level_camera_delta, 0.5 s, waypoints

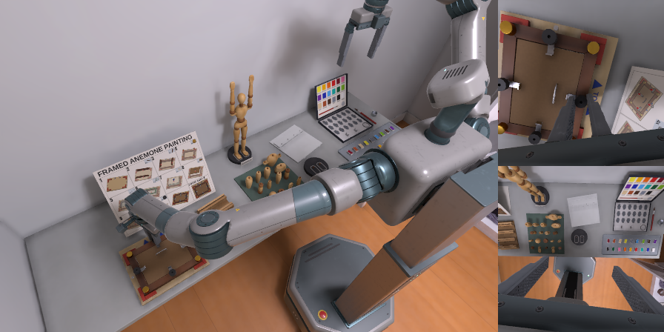R 402 532 965, 0 100 0, 89 0 46, 128. L -317 1082 533, 0 100 0, -83 0 56, 24. Base. Camera 1132, 4 76 65, 100 -5 0

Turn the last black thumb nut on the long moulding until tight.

R500500500 L500500501500648500476 B500500500
